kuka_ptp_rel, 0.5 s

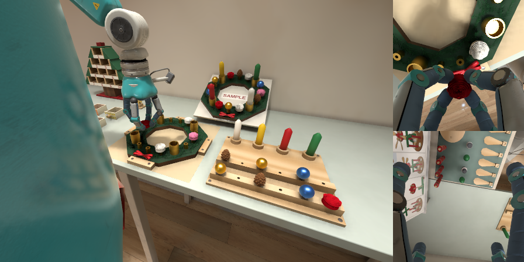R joints 101 56 -73 74 -74 104 133, 520 -255 407, 0 0 -100, 0 100 0, 126, tips 0 -73 123, 72 0 123, 0 72 123, -72 0 123. L joints 7 113 -46 131 -97 47 -5, 228 483 101, 0 0 -100, 77 -64 0, 22, tips 0 18 122, 17 0 122, 0 -18 122, -18 0 122. Torso joints 553. Base. Head 57 31. Camera 125 75 313, 47 72 -51, 83 -55 0

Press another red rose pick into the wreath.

L: PTP_REL {A1 -2.57, A2 4.27, A3 -4.18, A4 -2.55, A5 3.46, A6 -7.74, A7 -10.87}
L: GRIP(6.7)
